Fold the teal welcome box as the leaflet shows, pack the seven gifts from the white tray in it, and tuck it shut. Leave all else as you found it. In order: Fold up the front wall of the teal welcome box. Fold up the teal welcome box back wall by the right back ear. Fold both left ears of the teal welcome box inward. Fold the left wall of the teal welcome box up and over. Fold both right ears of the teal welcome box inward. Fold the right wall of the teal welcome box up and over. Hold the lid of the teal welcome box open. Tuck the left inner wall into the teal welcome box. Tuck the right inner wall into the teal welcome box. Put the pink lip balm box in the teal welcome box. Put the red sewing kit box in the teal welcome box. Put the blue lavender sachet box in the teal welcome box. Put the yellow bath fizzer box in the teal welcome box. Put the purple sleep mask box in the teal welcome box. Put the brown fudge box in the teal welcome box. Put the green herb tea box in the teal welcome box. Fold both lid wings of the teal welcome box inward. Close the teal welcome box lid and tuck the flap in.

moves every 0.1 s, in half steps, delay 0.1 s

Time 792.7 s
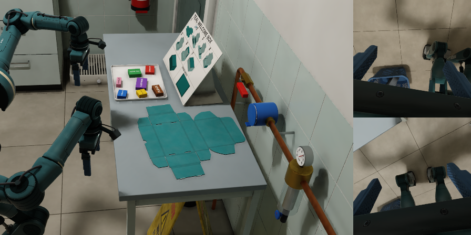C537 R447752517500600500490500400110e412723456 L423738625501600500490500401110e357700657

hold
R500496500 L500496500
R500484500e500484500 L500484500e500484500
R500470500e500468500 L500470500e500468500
R500458500e500458500 L500458500e500458500
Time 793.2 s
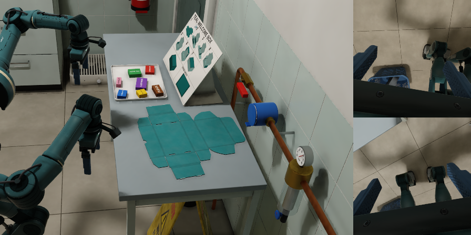C537 R447749517500600500490500400110e412721456 L423736625501600500490500401110e357699657

R500450500e499454502 L500450500e499452497
R500448500e499454502 L500448500e499454497
R500460500e500460500 L500458500e500462500
R500464500e500464500 L500464500e500464500
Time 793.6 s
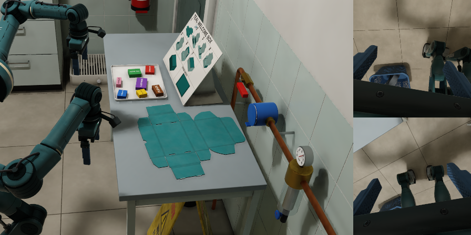C537 R447739517500600500490500400110e412712456 L423725624501600500490500401110e357689657

R500466500e500466500 L500468500e500464500
R500462500e500464500 L500464500e500462500
R500460500e500460500 L500460500e500460500
R500462500e500460500 L500462500e502462501
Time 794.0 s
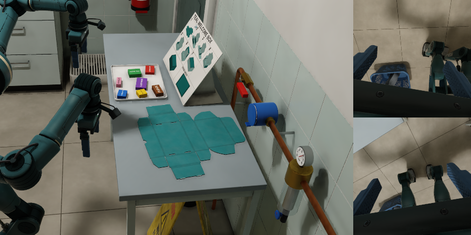C537 R447731517500600500490500400110e412704456 L423717625501600500490500401110e357681657

R500464500e500462500 L500462500e502462501
R500468500e501464498 L500468500e501464503
R500480500e501474498 L500478500e501474503
R500494500
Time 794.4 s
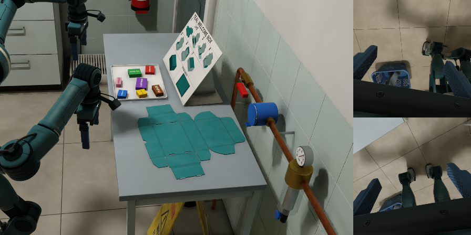C537 R447723517500600500490500400110e413695456 L423710625501600500490500401110e357672657

hold
hold
hold
hold
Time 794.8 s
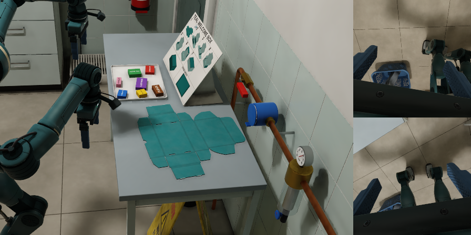C537 R447723517500600500490500400110e412694456 L423709625501600500490500401110e357671657

B501501501
B505505505
B510512512
B516519519
B522525525
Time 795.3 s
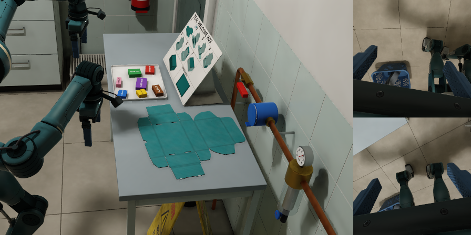C537 R449723521500600500492500400110e416694459 L424709628501600500492500400110e357671660

B526529530
B528532533
B529535535
B529535535
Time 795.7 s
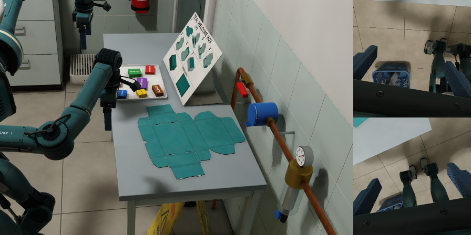C537 R462723543500600500501500400110e434694478 L427709647501600500500500400110e357671673

B528533533
B526530531
B523526527
B518521521
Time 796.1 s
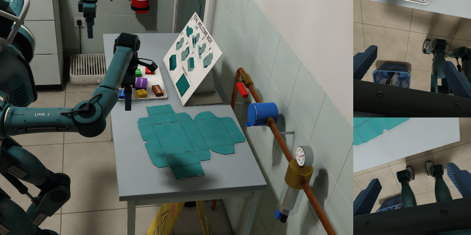C537 R473723570500600500511500401110e452694502 L428709670501600500510500401110e356671688

B513515515
B507508508
hold
hold
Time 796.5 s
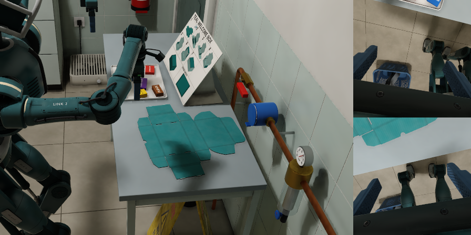C537 R478723584500600499516499401110e460694515 L428710681501600500515500401110e355671696

hold
hold
hold
E491503
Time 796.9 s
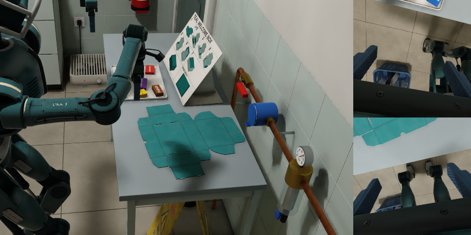C537 R477723583500600500516500401110e459694514 L427709681501600500515500401110e355671696

E468513
E437525
E413534
E409536
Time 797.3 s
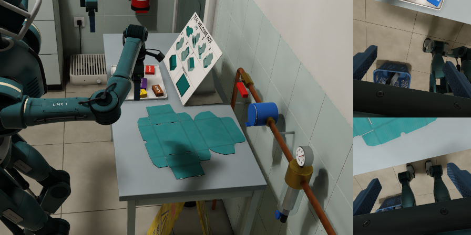C537 R477723583500600500516500401110e460694515 L427709681501600500515500401110e355671696

E427528
hold
hold
hold
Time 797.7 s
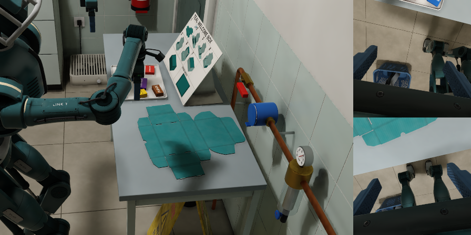C537 R477723583500600500516500401110e460694515 L427709681501600500515500401110e355671696

hold
hold
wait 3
R497500504502502500500
R495502509506504503500
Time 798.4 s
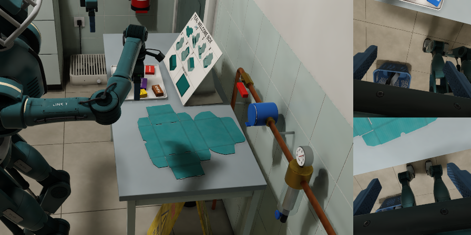C537 R477723583500600500516500401110e460694515 L427709681501600500515500401110e355671696

R492502515509508505500e500500498
R488502522515512508500e500498490
R485502530519514509500e500500488
R480502535522518514500e501504492
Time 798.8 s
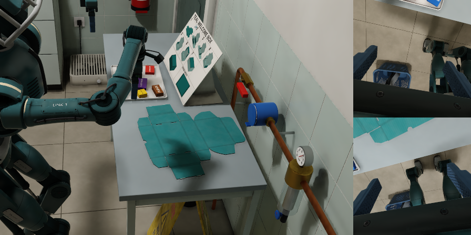C537 R475723587496600509508509401110e460694514 L427709681501600500515500401110e355671696

R475498543526524518500e501504492
R470494548529528523500e500504486
R468488552530532527500e500506486
R465478555533536533500e500504484
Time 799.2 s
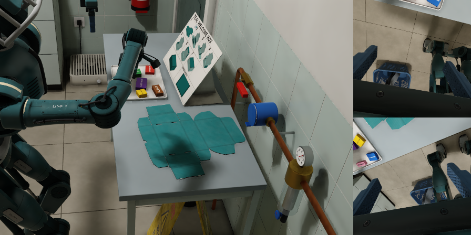C537 R469723597485594530487528405110e460695512 L427709681501600500515500401110e355671696

R463470557534538542500e500504484
R465462557533542550500e499506480
R469450556534546556500e499508478
R473440555533548564500e499508478
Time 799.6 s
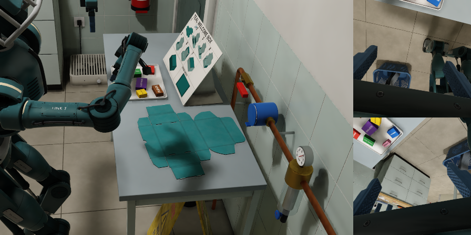C537 R462716609471576558449539423110e460696508 L427709681501600500515500401110e355671696

R482432550531550574500e498508473
R493424543530552582500e498508475
R509418536529550587500e498510475
R524414528528550593500e497510477
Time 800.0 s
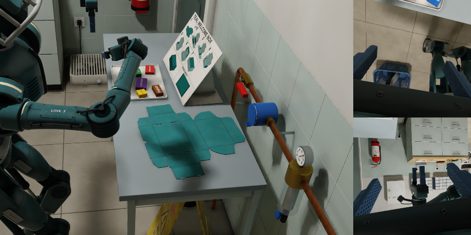C537 R459700620465541584410510458110e459697503 L427710681501600500515500401110e355671696

R542418519527550599500e496508473 Le500498500
R558428507526548605500e496512475
R576436494528546610500e496510473 Le502500498
R590452483529544612500e496510475
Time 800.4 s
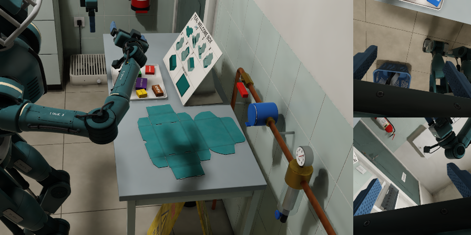C537 R469683623484501599417445487110e459698498 L427709681501600500515500401110e355671696

R602472471529542612500
R605492460530542610500
R609514450532544610500
R606534442532544606500e495506479
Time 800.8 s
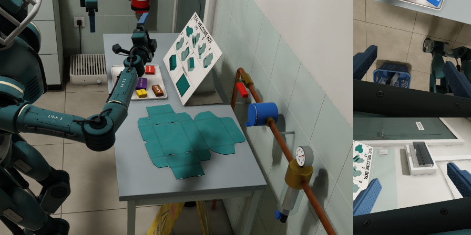C537 R491678616525483595483402487110e458700492 L427709681501600500515500401110e355671696

R599554432532546604500e493506477
R587566424533546598500e493504477
R573580420532548592500e493504479
R560592416531550586500e493502479
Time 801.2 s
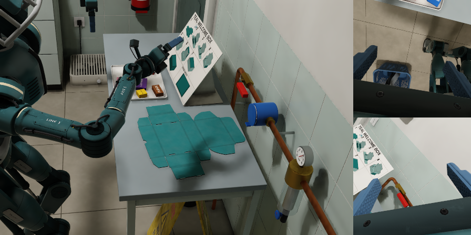C537 R511691601564497576546422458110e456701487 L427709681501600500515500401110e355671696

R542596413529552577500e493504481
R528598413524552570500e493506481
R513594415520552564500e494502485
R500590419519550558500e494500485
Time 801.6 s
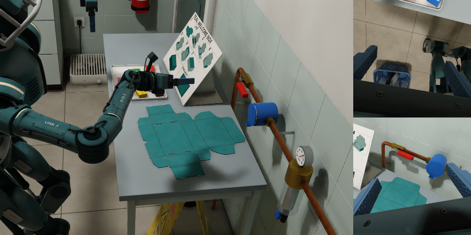C537 R519712582583527549556465425110e454703483 L427709681501600500515500401110e355671696

R490582424516548551500e494502487
R483572429511544544500e495504491
R478564434508540538500e495504491
R477556442505536533500e497502493
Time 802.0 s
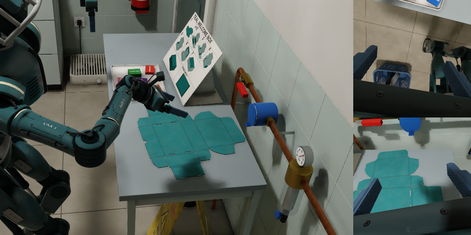C537 R517729565581554525534492406110e453703479 L427709681501600500515500401110e355671696

R477544450504532527500e497500493
R478534460503526521500e498500498
R481528469500520516500e499496496
R485520477500514512500
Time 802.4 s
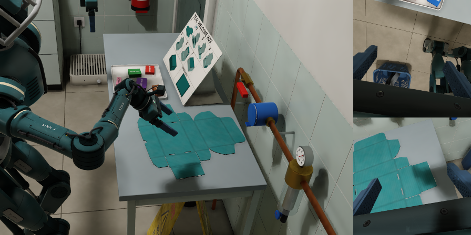C537 R512739555573568509513500401110e452704477 L427709681501600500515500401110e355671696

R492510487499510506500
R497504493500504502500
hold
hold
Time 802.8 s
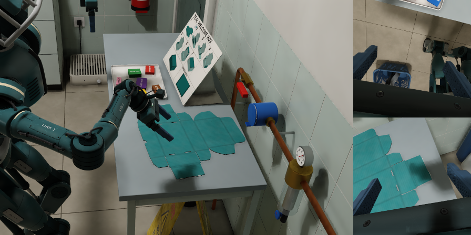C537 R510741552571571505507500400110e452704477 L427709681501600500515500401110e355671695

R514514504500500500486 L533524485503496492489
R525528508500500500472 L565550472505492483478
R531536507 L578560468505492481500
R529534509500500500468 L578558468507492481478
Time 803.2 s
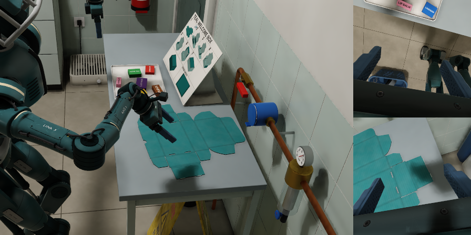C537 R514745554570571505507500400096e452705478 L436716677508600503519501402094e358669695

R529534509 L578558466507492479500
R529536507500500500473 L578558466506492477485
R529536507 L578556468505490479500
R529534509500500500477 L578556468505490479487
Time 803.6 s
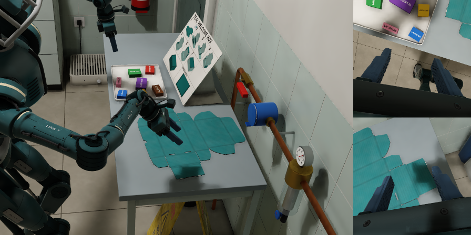C537 R520752555570571505507500400060e454709482 L453729670522597509525503403065e370663692

R529534509 L580556466505492479500
R529534507500500500481e505512521 L578556468507492479487
R529534507e505508521 L578556468507492479500e587502471
R529534507500500500481 L578556468505492479487e584530483
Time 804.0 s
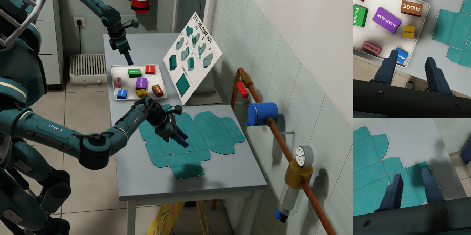C537 R527760557570571505507500400028e455713487 L470741663535592516532504405044e388658685

R527536508 L578556468505492479500e581548486
R527534508500500500481 L580556468506492477487e580550478
R529532507 L578556468506492477500e580544466
R527530508 L578554466505492479487e582546456
